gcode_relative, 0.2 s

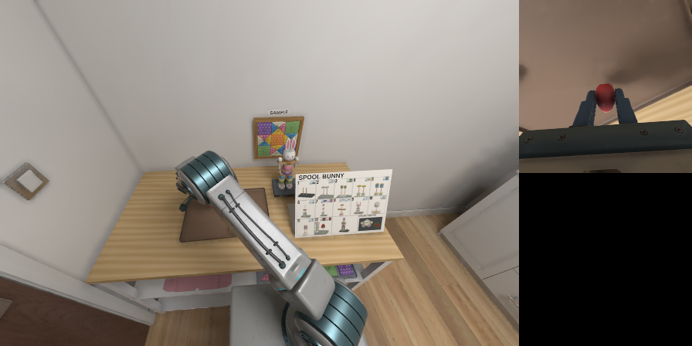R 569 351 816, 25 -19 -95, 58 81 -1, 27. Base. Camera 5 145 1562, 71 -5 -70, -7 -100 0

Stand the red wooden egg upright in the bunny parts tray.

G91 G1 X2.3 Y-17.0 Z0.8 A-3.4 B-4.2 C-6.4 S22.2
